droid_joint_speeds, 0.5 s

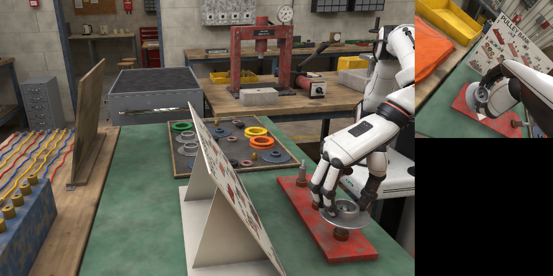R joints -61 27 72 -58 79 51, 487 552 105, 0 -1 -100, 100 -3 0, 47, tips 21 32 176, 33 99 178, 10 100 178, -15 61 79, -31 60 72. Torso joints 347. Base. Camera 854 1090 501, -12 -92 -37, -99 14 -3

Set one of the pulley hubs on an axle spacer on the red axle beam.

[0.00, 0.00, 0.02, 0.00, -0.03, 0.03, 0.76, 0.000, 0.000, 0.000, 0.000, 0.000, 0.000, 0.000, 0.000, 0.000, 0.000, 0.000, 0.000, 0.000, 0.000, 0.000, 0.000, 0.000, 0.000, 0.000]
